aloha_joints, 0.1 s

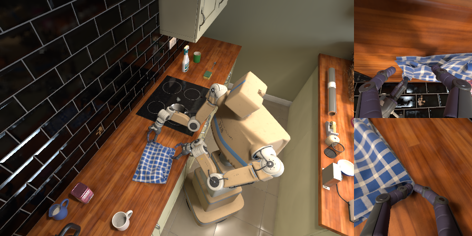R joints 29 -9 43 92 -73 -83 103, 518 -299 936, 58 21 -79, 34 -94 0, 0, tips 0 -8 146, 0 8 146. L joints 53 -8 -84 89 -42 -68 13, 372 -140 946, 56 -41 -72, 58 82 -1, 74, tips 0 46 146, 0 -44 147. Torso joints 590. Camera 625 515 2165, -24 -60 -77, -94 34 3
[0.923, -0.138, -1.464, 1.546, -0.737, -1.184, 0.235, 0.59, 0.000, 0.046, 0.146, 0.000, -0.044, 0.147, 0.506, -0.165, 0.753, 1.600, -1.279, -1.440, 1.795, 0.00, 0.000, -0.008, 0.146, 0.000, 0.008, 0.146, 0.590]

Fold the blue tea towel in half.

[0.923, -0.138, -1.464, 1.546, -0.737, -1.184, 0.235, 0.59, 0.000, 0.047, 0.146, 0.000, -0.044, 0.147, 0.505, -0.164, 0.750, 1.600, -1.277, -1.440, 1.795, 0.14, 0.000, -0.018, 0.146, 0.000, 0.017, 0.146, 0.590]
